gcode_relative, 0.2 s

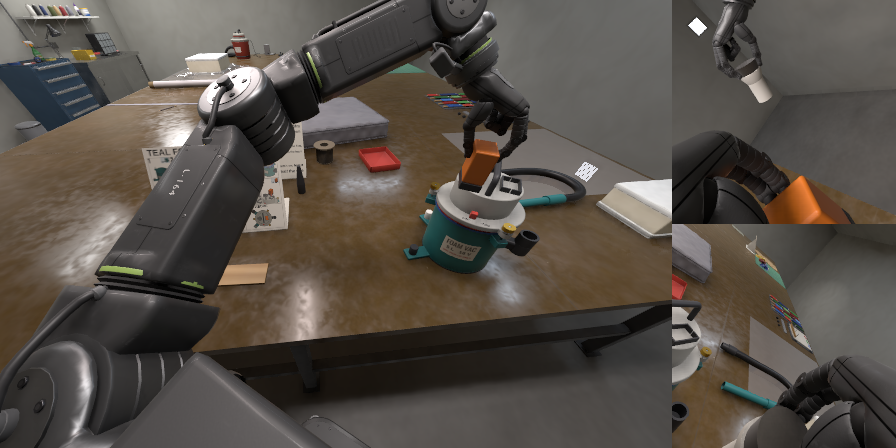R 545 -347 421, 26 6 -96, 94 19 26, 35, tips 11 13 104, 19 61 105, 4 62 105, -9 36 47, -18 35 42. L 546 -23 403, 0 -8 -100, -8 99 -8, 28, tips 11 -18 104, 17 -58 105, 3 -58 105, -9 -36 47, -18 -35 43. Base. Head 27 43. Camera 129 32 569, 65 34 -68, 46 -89 -1

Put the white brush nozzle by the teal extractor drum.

T1 G91 G1 X0.0 Y0.0 Z0.0 A0.0 B0.0 C0.0 S20.6
T2 G91 G1 X0.0 Y0.0 Z0.0 A0.0 B0.0 C0.0 S13.0
M100 (base) 2.0 -21.7 -0.8
